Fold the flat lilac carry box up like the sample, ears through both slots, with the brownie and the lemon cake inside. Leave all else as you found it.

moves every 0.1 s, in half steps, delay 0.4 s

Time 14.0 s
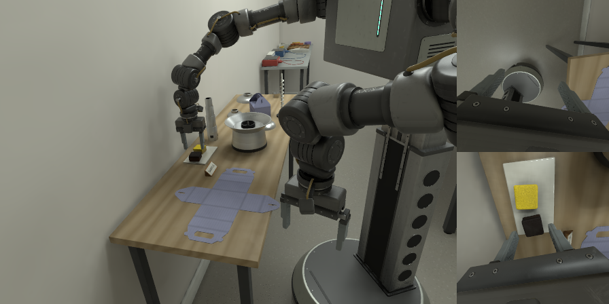C527 R455635518500600500599500483062e495525544 L537618370500600501420500560110e569528323

hold
hold
R500500500500500500497
R500500500500502500496
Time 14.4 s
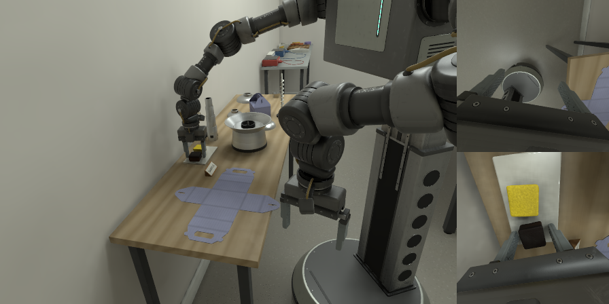C527 R455643519500600500599500483062e496532541 L537618370500600501420500560110e569528323

hold
R500500500500500500500
R500500500500500500497
hold
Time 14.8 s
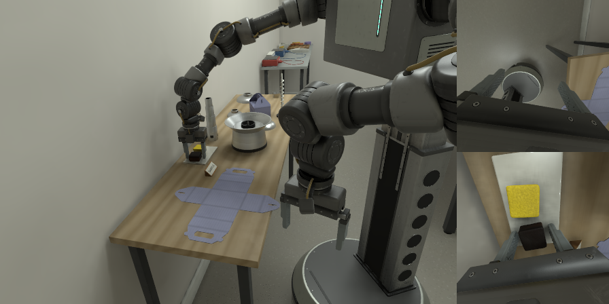C527 R455643519500600500598500483062e496532540 L537618370500600501420500560110e569528323

R500500500500500500497
hold
R500500500500500500497
hold
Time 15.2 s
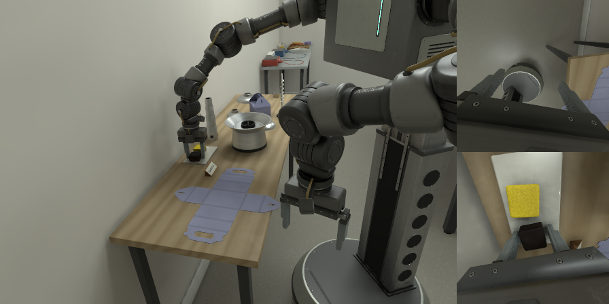C527 R455643519500600500598500482055e496532540 L537618370500600501420500560110e569528323

R503500500500500500497
hold
R500498500500500500497
hold
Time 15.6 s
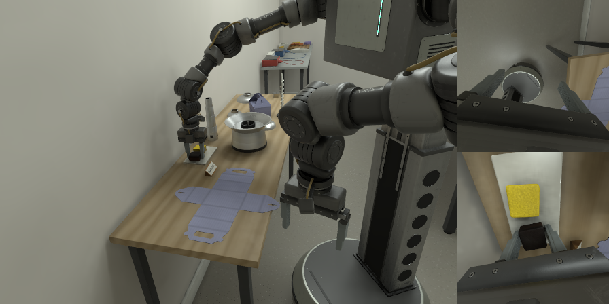C527 R455643519500600500598500482049e496532540 L537618370500600501420500560110e569528323

hold
R500500500500500500497
hold
hold
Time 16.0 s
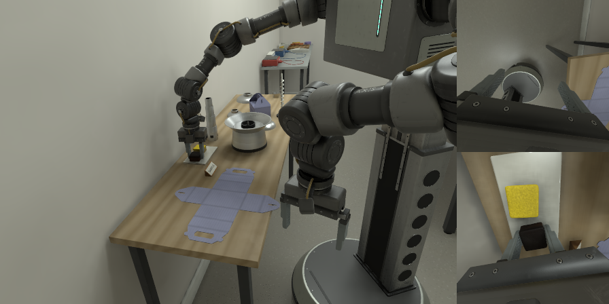C527 R455643519500600500598500482043e496532541 L537618370500600501420500560110e569528323

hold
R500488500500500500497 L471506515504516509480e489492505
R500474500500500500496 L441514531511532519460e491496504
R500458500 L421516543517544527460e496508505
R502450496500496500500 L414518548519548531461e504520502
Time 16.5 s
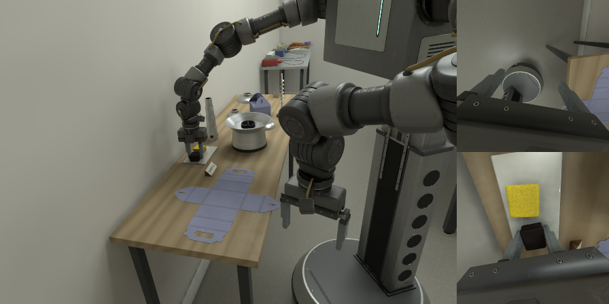C527 R455643519500600500598500482041e496532540 L537618370500600501420500560110e569528323

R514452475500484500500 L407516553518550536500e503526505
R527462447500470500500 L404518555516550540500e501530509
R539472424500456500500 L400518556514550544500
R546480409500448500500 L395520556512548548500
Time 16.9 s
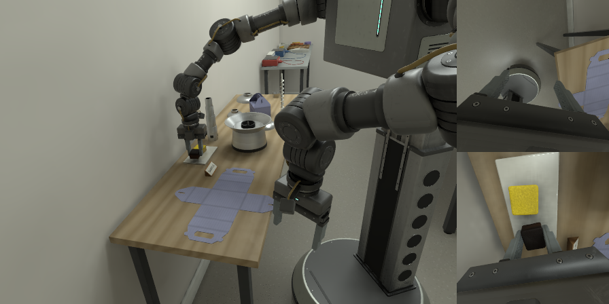C527 R455637519500600500598500483039e495526544 L525621377488599510438484577077e567529324

R550490401499446498500 L397520555510544552500
R552496400499446498500 L398522557505540553500
R552500400500446500500 L406538551501534550500
R552500400500448500500 L418554543501528546500
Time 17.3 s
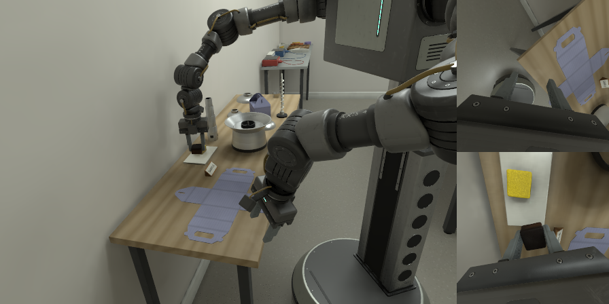C527 R461630507499600500600501507039e494520540 L505625388468590528475463590060e566536328

R550500401500448500500 L437556532499520537500
R552500400500446500500 L452546526498514528500
R552500403500448500500 L475524513500508517500
R553500402500448500500 L492508506
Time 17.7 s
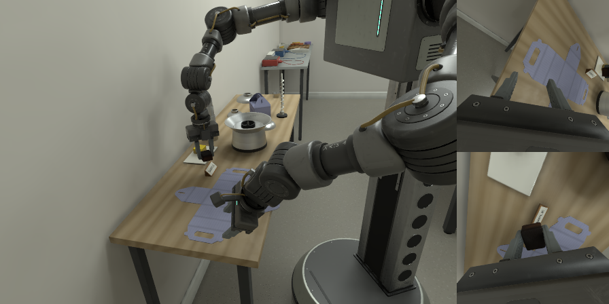C527 R472629486500600500590500544038e493519526 L485632399449575542514459590060e562548337

R552506403500448500500
R551516406499446498500
R541526422500454500500
R529528443500466500500e525532446
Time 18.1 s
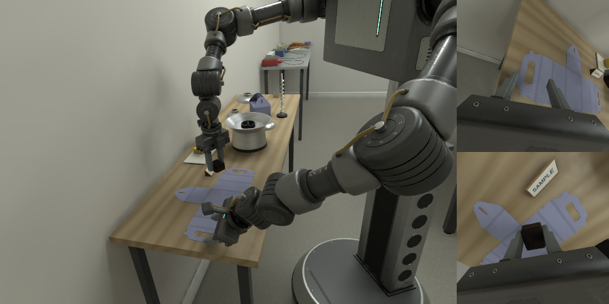C527 R482629466500600500567500575038e495520509 L477640403442566547529463588060e560555344

R517520471500482500500
hold
hold
R498498501498500501500
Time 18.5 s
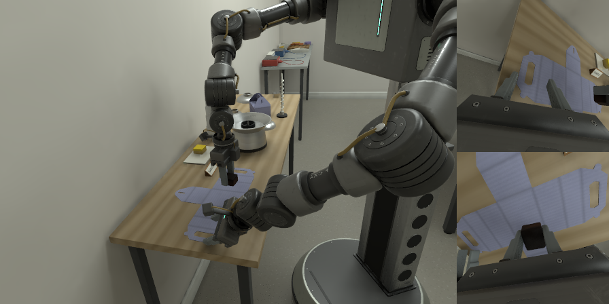C527 R492633448500600500537500593038e500524493 L477640403441566547529463588060e561556344

R500498500
hold
R500500500
R497512500
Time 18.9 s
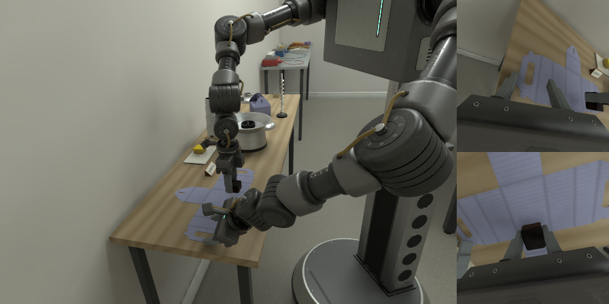C527 R493635445500600500532500595038e501525492 L477640403441566547529463588060e561556344

R494534499500498500500
R494546499e515548494
R496546501e515550494
R498532501500500500520e512534496
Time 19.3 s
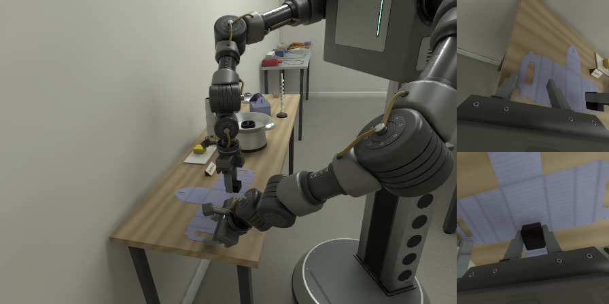C527 R493635445500600500532500595038e501526492 L477640403441566547529463588060e561556344

R501516502
hold
hold
hold
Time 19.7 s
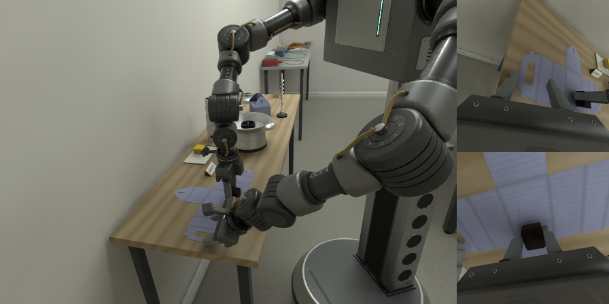C527 R492643445500600500531500595038e504535491 L477640403441566547529463588060e561555344

hold
hold
hold
R500488500
